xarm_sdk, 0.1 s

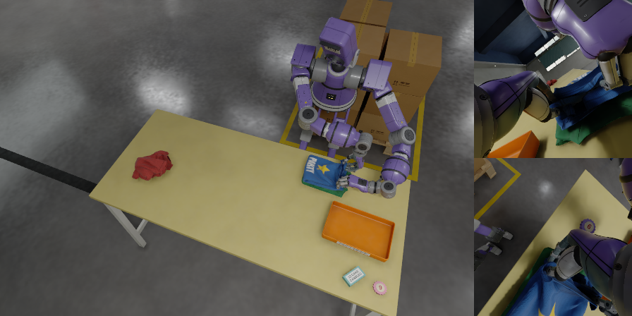R 379 173 65, 0 -62 -79, 0 79 -62, 8, tips 15 36 124, 21 59 125, 4 59 125, -13 59 122. L 517 172 65, 0 -62 -79, 0 79 -62, 7, tips 16 -37 124, 21 -58 125, 4 -59 125, -12 -57 122. Base. Camera 1453 47 1432, -54 -26 -80, -37 93 -5
right.set_servo_cartesian([379.4, 173.0, 65.4, -141.9, -0.1, -179.9])
right.set_gripper_position(73)
right.move_thumb(15.1, 35.9, 123.5)
right.move_index(21.0, 59.1, 124.9)
right.move_middle(4.2, 59.3, 125.0)
right.move_ring(-12.8, 59.5, 121.9)
left.set_servo_cartesian([517.2, 172.5, 65.3, -142.0, 0.2, 179.9])
left.set_gripper_position(59)
left.move_thumb(15.6, -36.8, 123.9)
left.move_index(21.4, -58.1, 125.2)
left.move_middle(4.3, -58.8, 125.5)
left.move_ring(-12.2, -57.3, 121.8)
base.move(0.0, 0.0, 0.0)

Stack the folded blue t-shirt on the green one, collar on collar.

right.set_servo_cartesian([379.5, 175.2, 66.4, -142.0, 0.0, -179.9])
right.set_gripper_position(172)
right.move_thumb(15.0, 29.2, 124.8)
right.move_index(21.0, 64.1, 124.9)
right.move_middle(4.2, 64.3, 125.0)
right.move_ring(-12.8, 64.5, 121.9)
left.set_servo_cartesian([516.8, 175.6, 66.3, -142.0, 0.2, 179.9])
left.set_gripper_position(156)
left.move_thumb(14.6, -30.8, 124.9)
left.move_index(19.9, -61.7, 124.7)
left.move_middle(4.2, -63.2, 125.0)
left.move_ring(-12.2, -62.3, 121.8)
base.move(0.0, 0.1, 0.0)
